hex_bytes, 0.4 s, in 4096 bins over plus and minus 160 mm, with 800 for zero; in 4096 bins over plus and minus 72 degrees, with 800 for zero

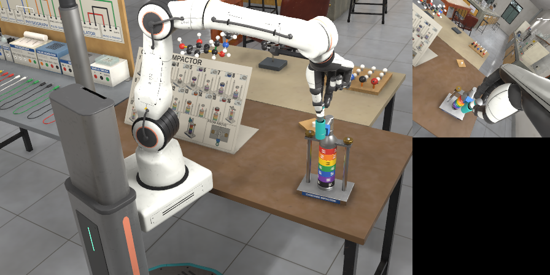R 281 694 1297, 2 100 3, 47 -4 88, 14, tips 21 46 177, 34 82 178, 9 80 178, -15 59 84, -31 57 76. Base. Camera 1083, -4 52 85, 100 7 0

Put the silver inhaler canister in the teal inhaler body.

7FD80A90D800800800FFF800800800800800800800800800800800800800800800800800800
